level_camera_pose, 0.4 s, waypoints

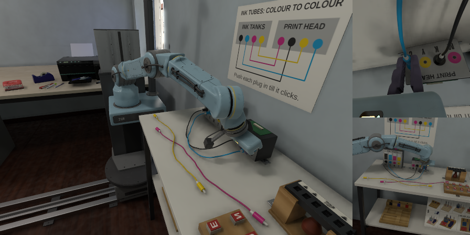R 221 335 451, 47 87 17, -33 -1 94, 11. Camera 388, 1 46 89, 100 -2 0
R555584363547587517467499594011

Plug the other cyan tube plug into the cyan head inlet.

R557584363547587517466500594000
